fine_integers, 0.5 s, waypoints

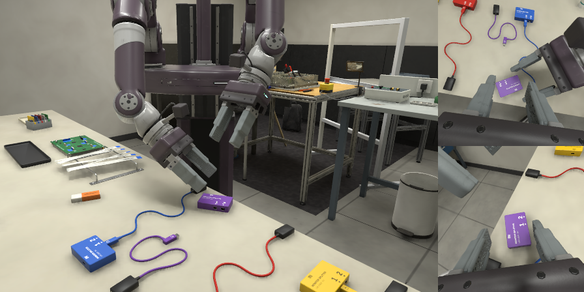R 535 45 63, 17 74 -66, 97 -24 -2, 67. L 537 92 156, 44 -42 -80, -69 -72 0, 49. Camera 1164 95 344, -95 -3 -31, -3 100 1
53486,4508,6334,-19416,-15154,-8704,6733,53662,9198,15563,25745,-10365,8660,4878

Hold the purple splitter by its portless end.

54528,5227,2471,-19395,-15195,-8754,5838,53668,9207,15552,25741,-10369,8662,4878
